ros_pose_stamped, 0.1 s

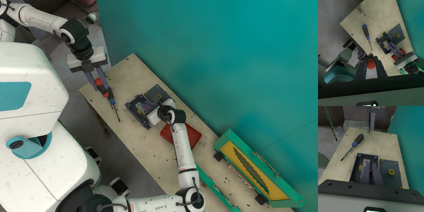R 475 6 52, 5 71 -71, 100 -7 0, 10. L 347 125 243, -2 -26 -97, 84 -53 12, 28. Base. Camera 158 -332 1049, 33 26 -91, 69 -72 4
right_pose: {position: {x: 0.4752, y: 0.0055, z: 0.0520}, orientation: {x: -0.678, y: -0.628, z: -0.279, w: 0.262}}
right_gripper: {position: 0.0099}
left_pose: {position: {x: 0.3474, y: 0.1246, z: 0.2431}, orientation: {x: 0.872, y: 0.471, z: -0.071, w: 0.109}}
left_gripper: {position: 0.0276}
base: {forward: 0.0000, left: 0.0000, turn_left: 0.000}

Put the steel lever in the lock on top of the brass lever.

right_pose: {position: {x: 0.4752, y: 0.0055, z: 0.0460}, orientation: {x: -0.678, y: -0.628, z: -0.279, w: 0.262}}
right_gripper: {position: 0.0001}
left_pose: {position: {x: 0.3473, y: 0.1246, z: 0.2433}, orientation: {x: 0.872, y: 0.471, z: -0.071, w: 0.109}}
left_gripper: {position: 0.0001}
